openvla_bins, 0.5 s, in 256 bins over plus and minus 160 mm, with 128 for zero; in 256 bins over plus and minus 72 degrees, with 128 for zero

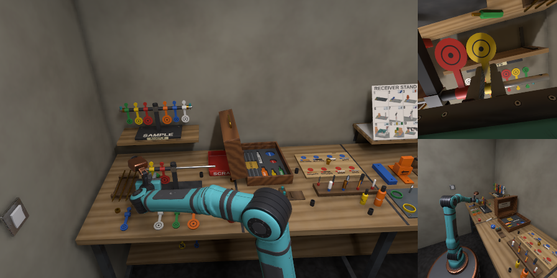R -276 179 1290, -2 -34 94, -100 4 -1, 12. Base. Camera 939, -4 -86 -52

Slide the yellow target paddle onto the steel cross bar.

129 128 128 128 128 128 68 128 128 128
